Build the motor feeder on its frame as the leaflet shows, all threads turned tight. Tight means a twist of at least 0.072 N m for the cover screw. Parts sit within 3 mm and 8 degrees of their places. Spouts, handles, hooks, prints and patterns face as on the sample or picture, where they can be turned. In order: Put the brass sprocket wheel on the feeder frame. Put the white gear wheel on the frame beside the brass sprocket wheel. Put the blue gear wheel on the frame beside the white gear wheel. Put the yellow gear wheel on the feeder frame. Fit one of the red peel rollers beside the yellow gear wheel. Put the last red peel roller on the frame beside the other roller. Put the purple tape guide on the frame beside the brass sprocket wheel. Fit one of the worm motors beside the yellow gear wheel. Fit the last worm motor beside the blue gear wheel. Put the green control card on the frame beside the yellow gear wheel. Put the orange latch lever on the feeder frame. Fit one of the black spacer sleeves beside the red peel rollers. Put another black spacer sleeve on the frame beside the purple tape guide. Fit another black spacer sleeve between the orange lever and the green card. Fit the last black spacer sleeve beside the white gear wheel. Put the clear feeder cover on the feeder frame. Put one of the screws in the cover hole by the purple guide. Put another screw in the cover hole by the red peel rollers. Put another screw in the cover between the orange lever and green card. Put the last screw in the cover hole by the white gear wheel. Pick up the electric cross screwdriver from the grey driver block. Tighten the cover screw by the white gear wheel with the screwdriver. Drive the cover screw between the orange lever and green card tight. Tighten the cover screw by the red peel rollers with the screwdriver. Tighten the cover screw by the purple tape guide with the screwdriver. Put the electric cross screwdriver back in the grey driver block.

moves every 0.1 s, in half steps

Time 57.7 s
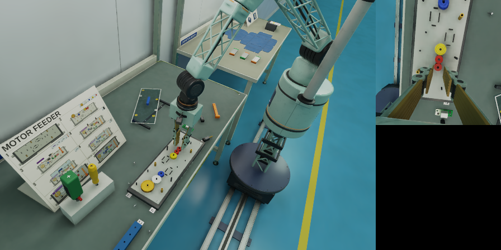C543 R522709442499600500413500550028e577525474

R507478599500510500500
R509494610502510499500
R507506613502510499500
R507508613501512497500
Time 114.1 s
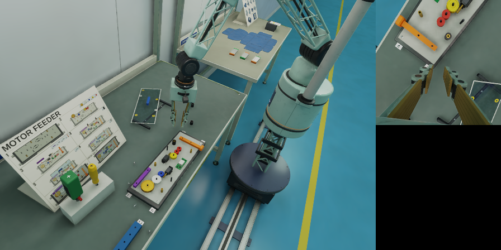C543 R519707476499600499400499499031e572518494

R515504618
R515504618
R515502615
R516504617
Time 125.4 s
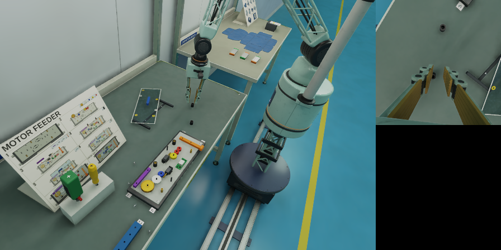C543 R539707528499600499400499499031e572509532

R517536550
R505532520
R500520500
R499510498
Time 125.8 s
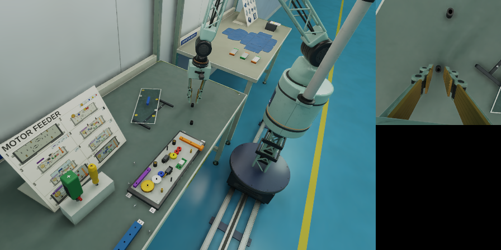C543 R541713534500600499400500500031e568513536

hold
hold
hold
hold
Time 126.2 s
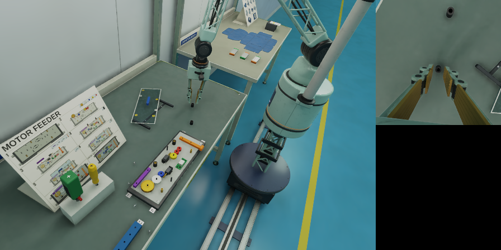C543 R541713535500600500400500500031e567513536

R498514501
R500526500
R500534500
R502528499
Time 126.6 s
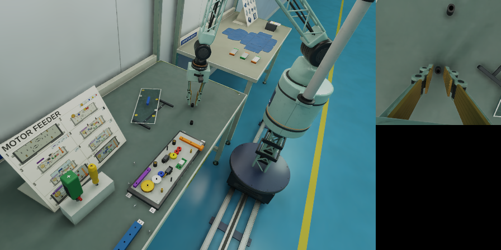C543 R541717535500600500400500500031e565517535

R500518500
R500510500
hold
hold
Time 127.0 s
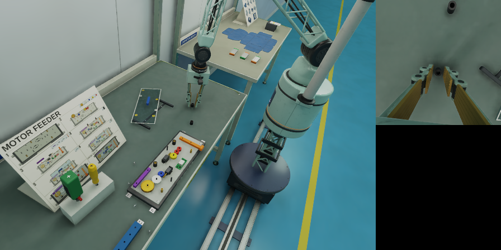C543 R541720535500600500400500500031e563519535

R501500502500500500484
hold
hold
hold
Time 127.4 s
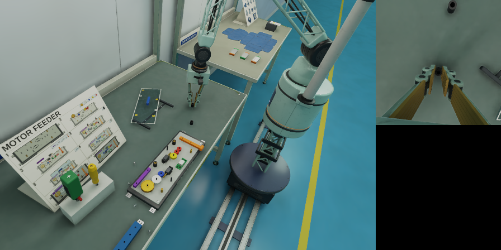C543 R541720535500600500400500500018e563519535

hold
hold
R499500498500500500496
hold
R500500500
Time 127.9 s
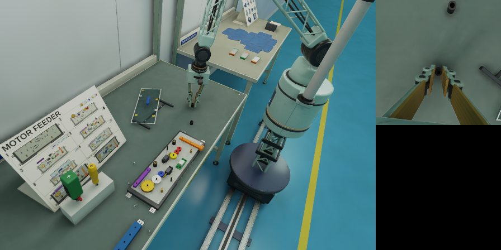C543 R541720535500600500400500500017e563519535

hold
hold
R500480496
R499460487
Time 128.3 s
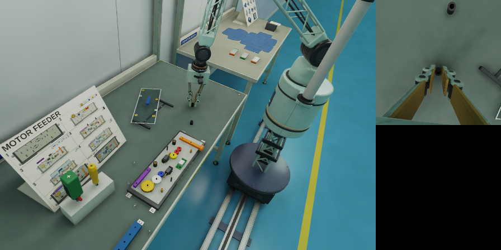C543 R541719534500600500400500500017e564518535

R499442456
R496444422500500500500
R497460396
R495480386
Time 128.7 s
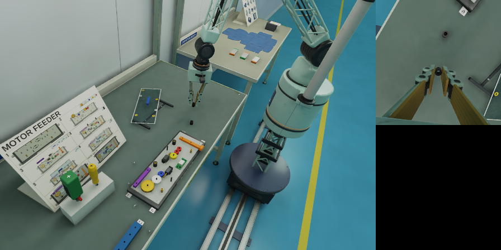C543 R540708518500600501400500500017e572510524

R493496379
R497498377
R495500378
R495500378
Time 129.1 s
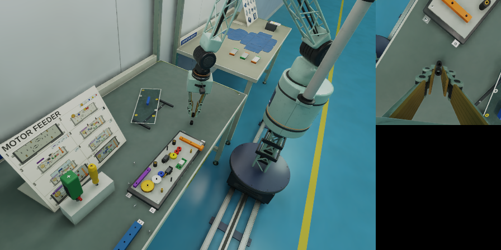C543 R539707493500600502400500500017e575511505

R494500377
R496500376
R497500377
R495500378
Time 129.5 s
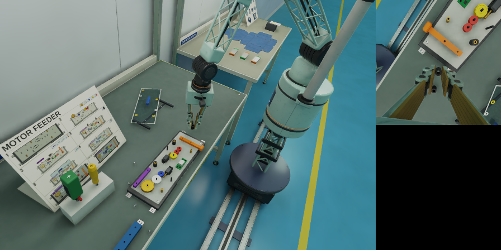C543 R538707471500600502400500500017e579513488

R495498378
R494500377
R495500386
R496500399
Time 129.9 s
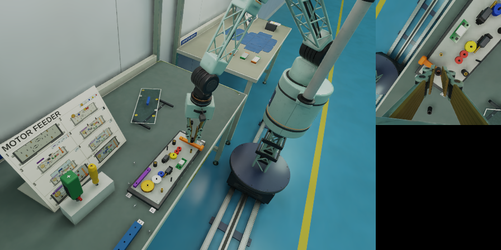C543 R537706444500600502400500500017e583517474

R497500427
R498502452
R498506478
R499508494
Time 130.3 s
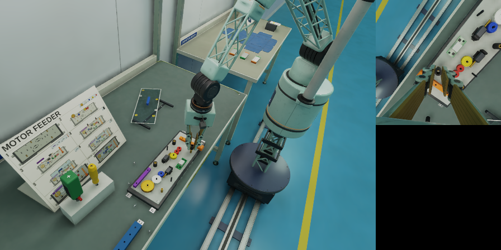C543 R536707436500600501400500500017e585520467

R499506503
hold
hold
hold
R500504500
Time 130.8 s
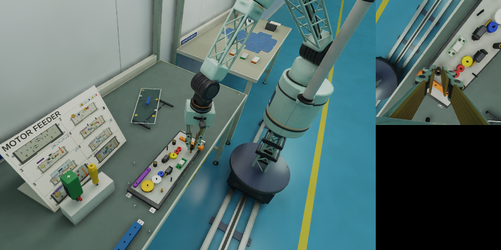C543 R536707436500600500400500500017e584520468

R500508500
R500510500
R500508500
R500506500
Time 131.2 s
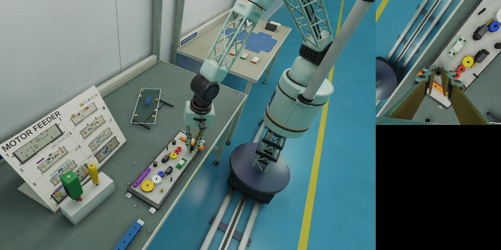C543 R536709436500600500400500500017e584521467

R500504500
R500502500
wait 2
R500510500
R500518500
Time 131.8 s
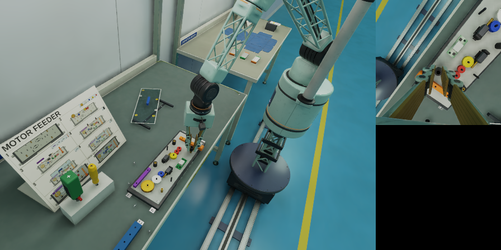C543 R536710436500600500400500500017e583522467

R500524500
R500520500
R500512500
R500506500500500500510
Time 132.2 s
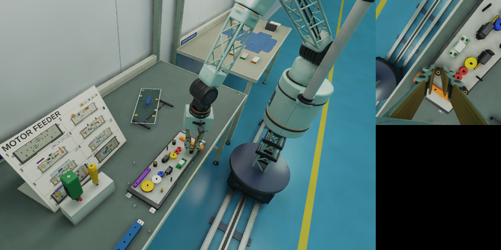C543 R536714436500600500400500500017e581525466

R500502500500500500507
hold
hold
hold
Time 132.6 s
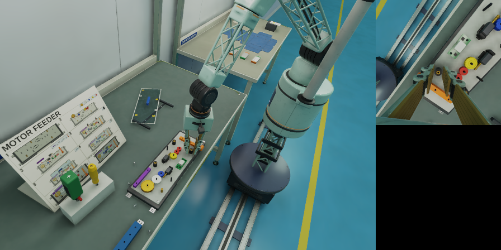C543 R536715436500600500400500500025e581525466

hold
R501488509500500500506
R501476525
R501472558
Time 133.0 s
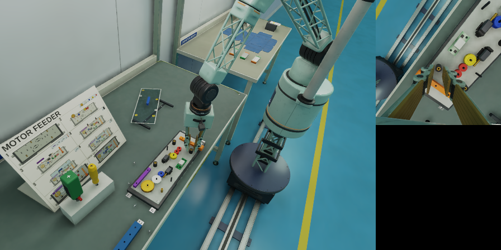C543 R536711439500600500400500500029e582523468

R503480588
R504490606500500500500
R505494610
R505500610
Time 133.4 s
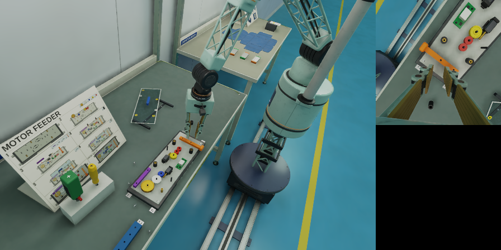C543 R537709461499600499400499500031e580517481

R503500611
R505500610
R505502610
R504508601
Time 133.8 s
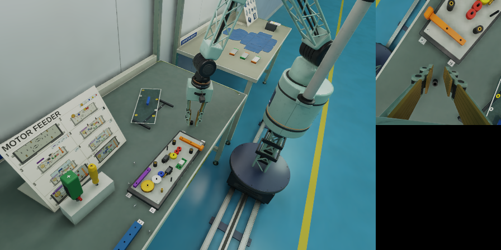C543 R538710483499600499400499500031e576514495

R503512585
R503516557
R502518529
R500512512
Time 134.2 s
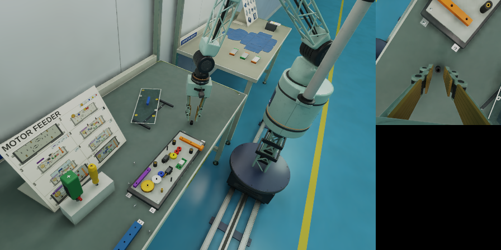C543 R539713494500600499400500500031e572515504

R499506503
R500500500
hold
hold
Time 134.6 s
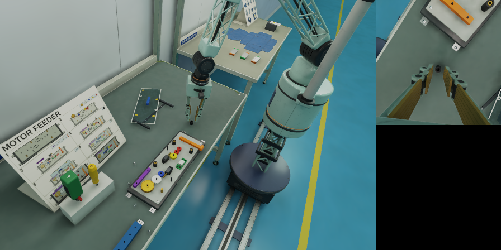C543 R539713494500600500400500500031e571515504

hold
R500514500
R501528502
R501534502
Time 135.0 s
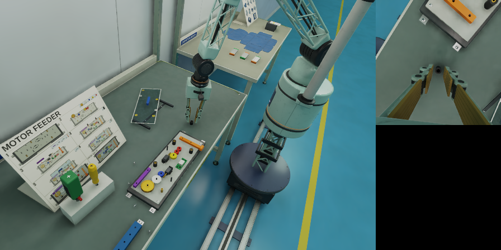C543 R539716494500600500400500500031e570518503

R500528500
R500518500
R497510499
R500502500
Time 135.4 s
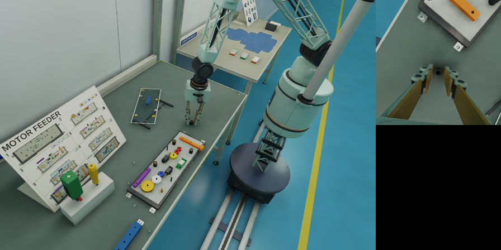C543 R539720494500600500400500500031e567521502

R500500500
R500500500500500500484
hold
R500500500
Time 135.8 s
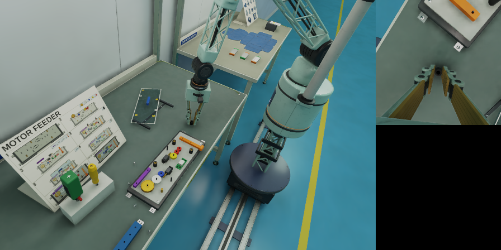C543 R539720494500600500400500500018e567521502

hold
hold
hold
R500500500500500500496
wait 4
R498482497
R497462488
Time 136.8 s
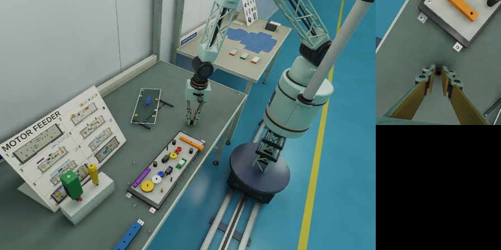C543 R538718493500600500400500500018e568520502

R489442460
R480440430
R471456405
R468478392
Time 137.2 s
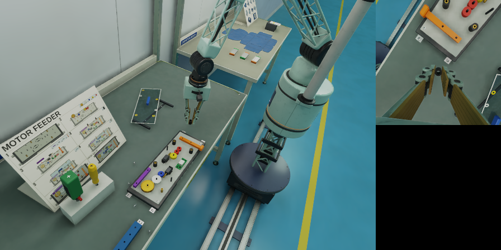C543 R534707479500600501400500500018e576513496

R466494385
R468496384
R468496384
R466496385
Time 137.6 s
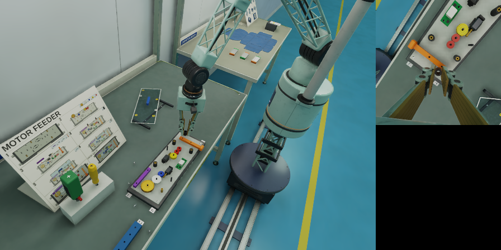C543 R528706458501600502400501500018e578518482

R467496386
R467498386
R466498385
R467498386
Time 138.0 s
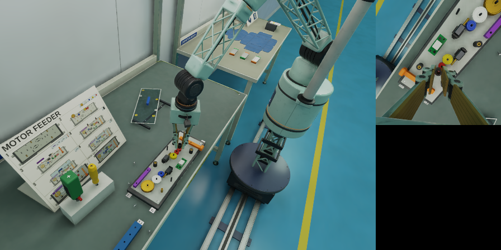C543 R520705432501600502400501500018e579525470

R466496385
R466496385
R467498386
R467498386
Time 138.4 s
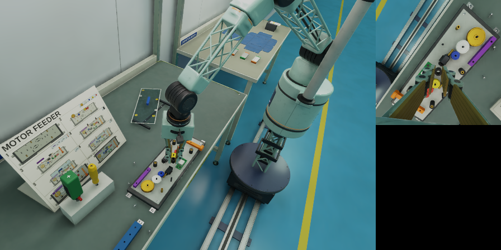C543 R513704409501600502400501500018e580535458

R466498385
R465498387
R468504395
R474508408
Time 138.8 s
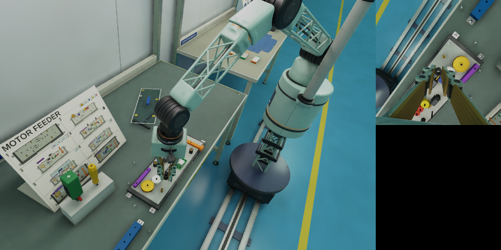C543 R507704386501600502400501500018e579548447

R480516434
R488520462
R493518485
R496512498
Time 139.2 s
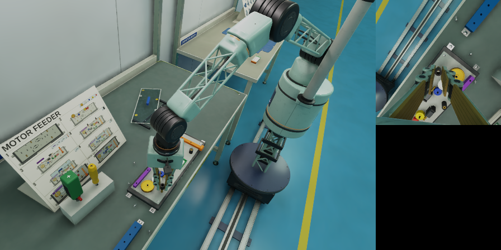C543 R505707379500600501400500499018e579556442

R499506503
hold
hold
hold
R500504500
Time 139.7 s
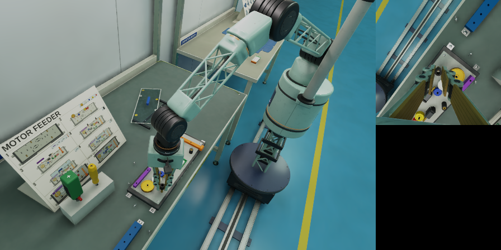C543 R505707379500600500400500500018e579556442

R500508500
R500510500
R500506500
R500506500
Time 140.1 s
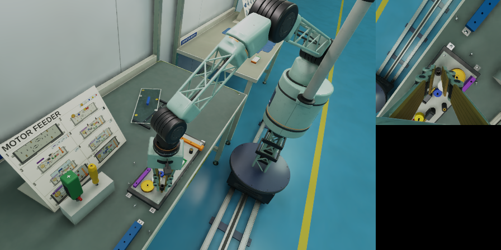C543 R505709379500600500400500500018e578557442

R500506500
hold
hold
hold
R500508500
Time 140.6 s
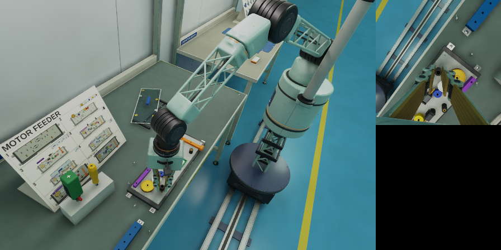C543 R504710379500600500400500500018e578558442

R500518500
R500524500
R500520500
R500512500
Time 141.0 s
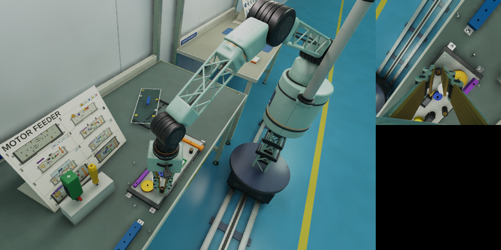C543 R505714379500600500400500500018e578560441

R500508500498500501510
R500504500500500500507
R500500500500500500500
R500502500
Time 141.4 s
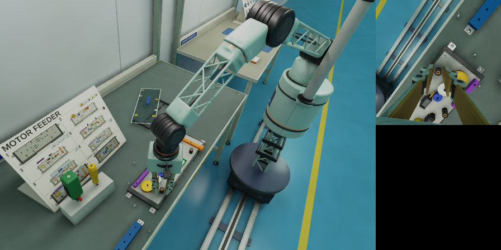C543 R505715379500600500400500500028e577561441

hold
hold
hold
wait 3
R500482500
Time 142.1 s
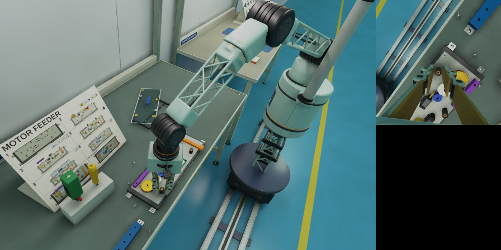C543 R505715379500600500400500500025e577561441

R498464508
R491454539
R483462572499500498500
R477478596
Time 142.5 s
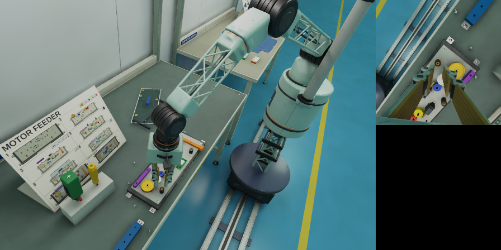C543 R503707386499600500400499499025e577552446

R475492607500502496500
R474502610
R473504611
R475500612501500497500
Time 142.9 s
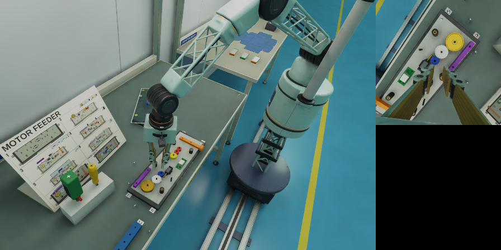C543 R498706409501600499400501500025e572545459

R474502610
R474502610502500496500
R476500609502500496500
R474500610502502496500
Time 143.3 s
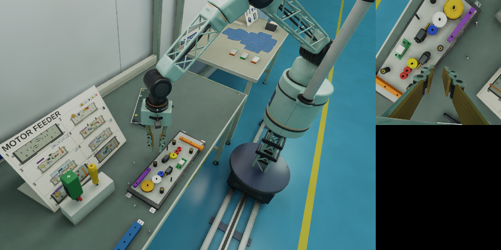C543 R493707431503600498400503500025e566541473

R474502610501502497500
R474504610
R475504612502500496500
R474502610
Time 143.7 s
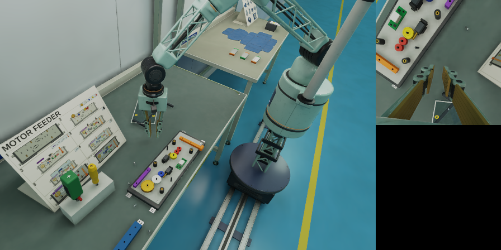C543 R488707454505600497400505501025e561539487

R476502609501500497500
R475500612501502497500
R474500610
R474502610
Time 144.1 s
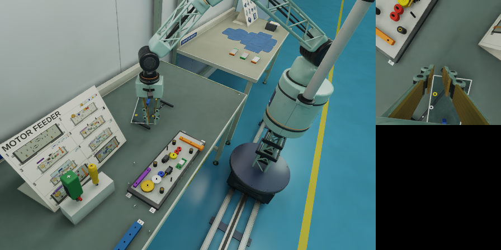C543 R483707474506600496400506502025e556538502

R474502610502500499500
R474502610501500497500
R474502610
R474502610
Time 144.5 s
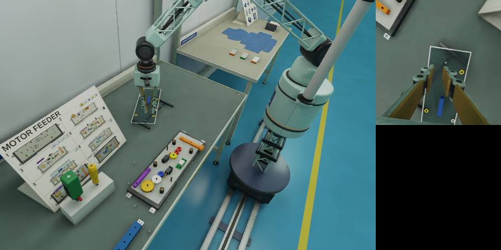C543 R478708497508600496400508502025e552539517

R476502609502502499500
R478502601
R479502588502500499500
R487502562503500498500
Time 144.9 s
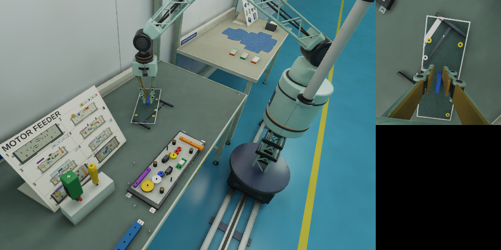C543 R474708518509599495400509502025e550541530

R491502539
R494500518
hold
hold
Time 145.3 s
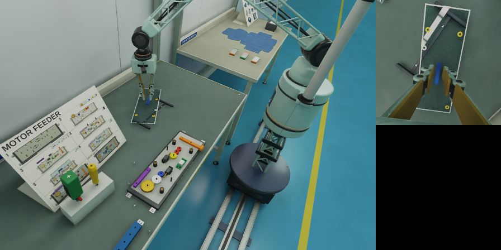C543 R472708526510599496401510503025e549543533

hold
R500500500500500500500
hold
hold
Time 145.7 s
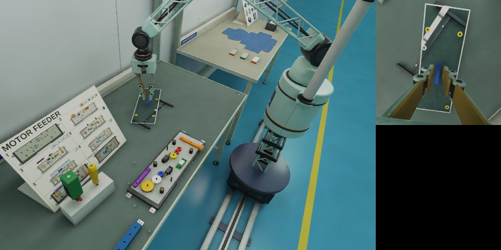C543 R472708526510599496401510503025e549543533

R502516499499500503500
R503530501
R503538501
R500530500498500501500
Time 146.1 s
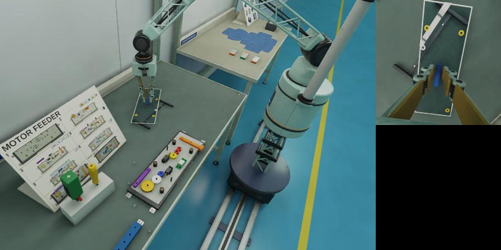C543 R472713526509600496400509503025e548545533

R502520499
R500510500
hold
R500500500
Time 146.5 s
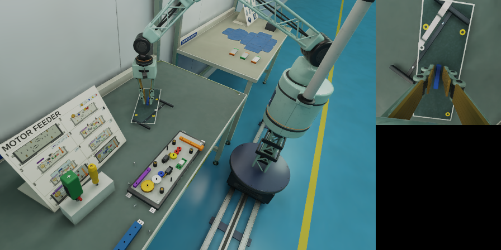C543 R472716526509600495400509502025e547547534

R500500500500500500484
hold
hold
hold
